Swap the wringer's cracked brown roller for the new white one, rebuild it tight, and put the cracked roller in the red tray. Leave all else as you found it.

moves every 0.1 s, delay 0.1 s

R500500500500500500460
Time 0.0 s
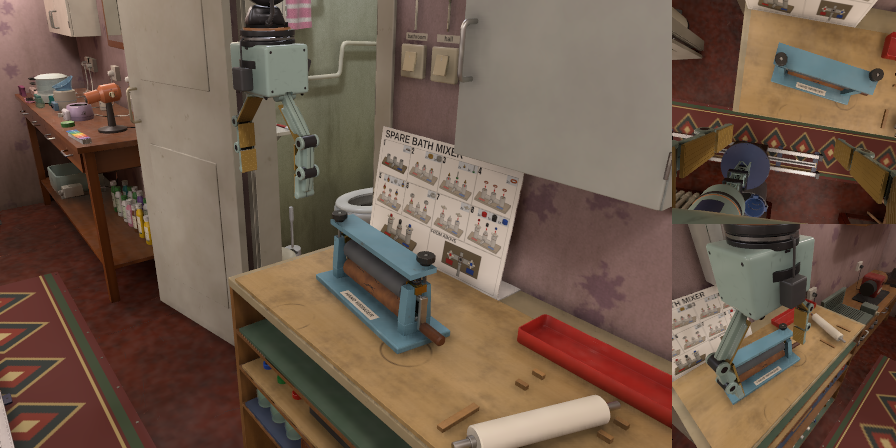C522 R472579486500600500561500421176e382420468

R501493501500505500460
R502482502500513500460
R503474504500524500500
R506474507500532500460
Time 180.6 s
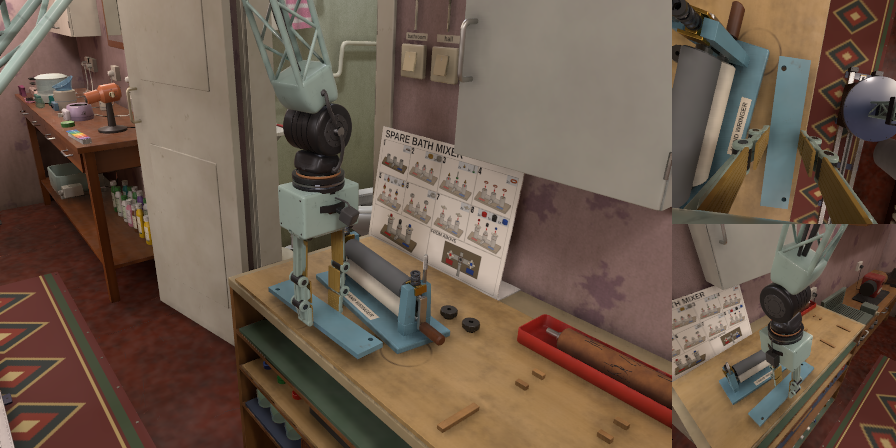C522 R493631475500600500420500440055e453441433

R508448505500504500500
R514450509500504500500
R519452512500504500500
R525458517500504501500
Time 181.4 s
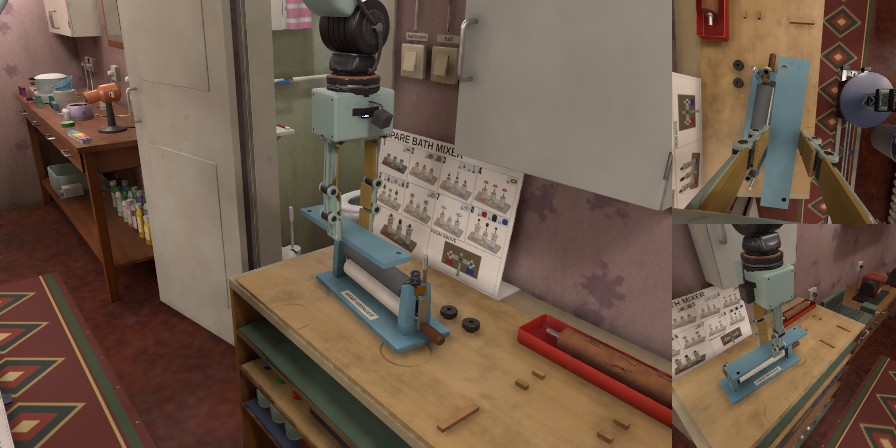C522 R509595485499600499414499449055e447432424

R525497517501502499500
R516505511
R508509505
R502508502501500498500
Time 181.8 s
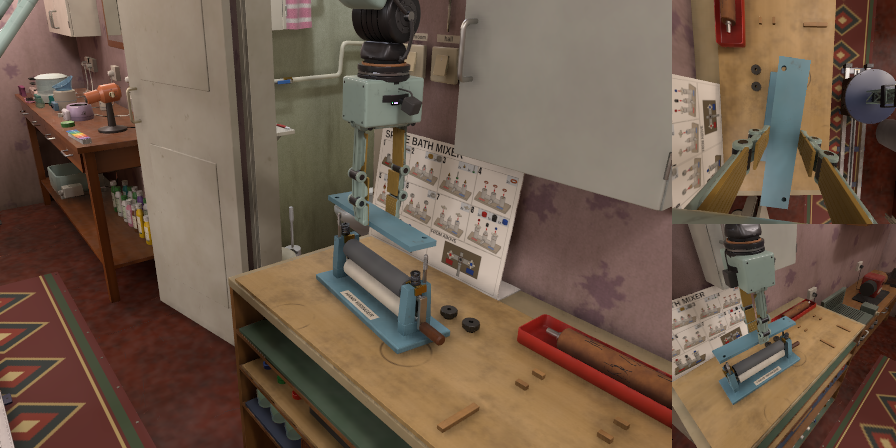C522 R521594493499600499412499452055e454439429

hold
hold
hold
R500502498
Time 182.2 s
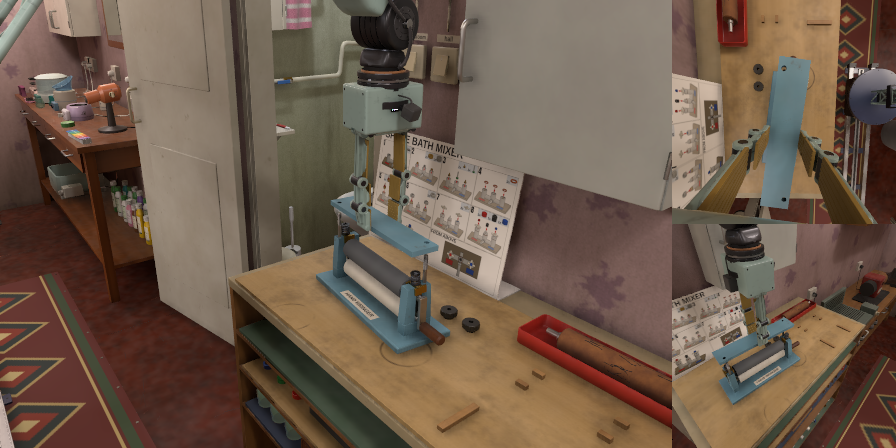C522 R521596493500600500412500452055e453438429

R501506498501500501500
R501511498
R501513499
R500514500
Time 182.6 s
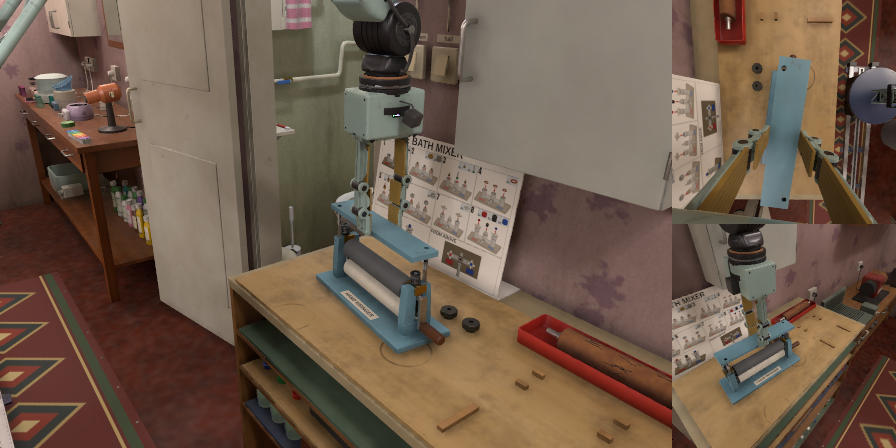C522 R521599493499600501412500452055e456440429

R500515500
R500512500
R500508500
hold
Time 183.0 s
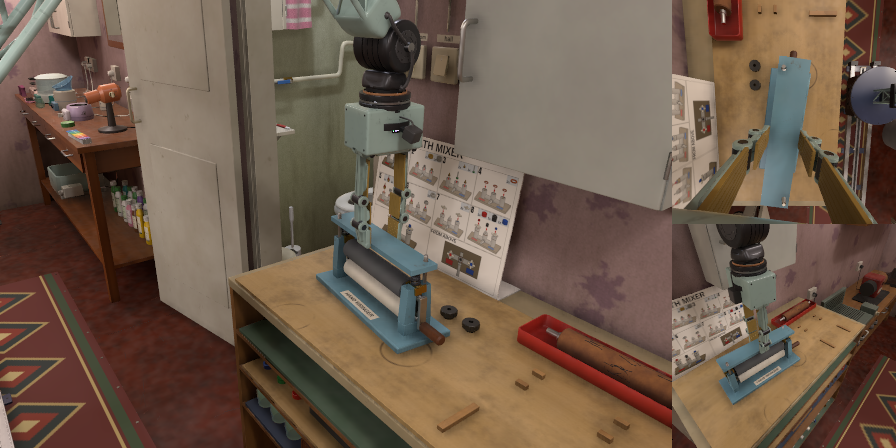C522 R521605493499600501412500452055e458443431

R500500500
hold
hold
R500500499500500500511
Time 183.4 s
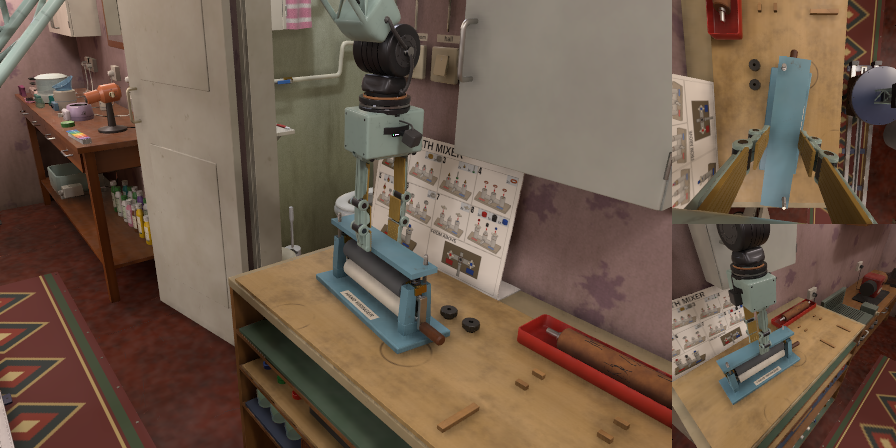C522 R521606493499600501412500452055e458443431

hold
hold
R500500500
hold
